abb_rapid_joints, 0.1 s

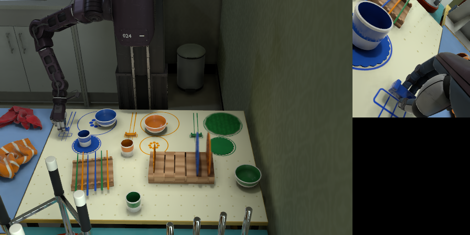R joints -38 64 -24 105 -28 -25 92, 236 -345 45, 1 0 -100, 100 -3 1, 11, tips 13 27 104, 20 51 105, 5 51 105, -9 35 47, -18 35 43. Torso joints 812. Base. Camera 1623 184 1177, -79 0 -61, -1 100 1
MoveAbsJ [-38.1,63.6,-23.9,104.6,-27.6,-24.6,92.1], vmax, fine, tool0;
g_MoveTo 11.1;
Set_thumb [12.6,26.9,104.2];
Set_index [19.6,50.6,105.0];
Set_middle [5.4,50.6,105.1];
Set_ring [-8.8,35.4,46.9];
Set_little [-18.4,34.9,42.6];
Set_torso [812.0];
Set_base [0.0,0.0,0.0];

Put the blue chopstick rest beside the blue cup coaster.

MoveAbsJ [-36.0,59.7,-24.8,98.9,-31.0,-19.3,90.4], vmax, fine, tool0;
g_MoveTo 0.0;
Set_thumb [14.3,43.3,98.4];
Set_index [18.0,41.9,102.1];
Set_middle [5.0,42.5,100.9];
Set_ring [-9.0,35.5,46.7];
Set_little [-18.1,34.9,42.6];
Set_base [0.0,0.1,0.0];
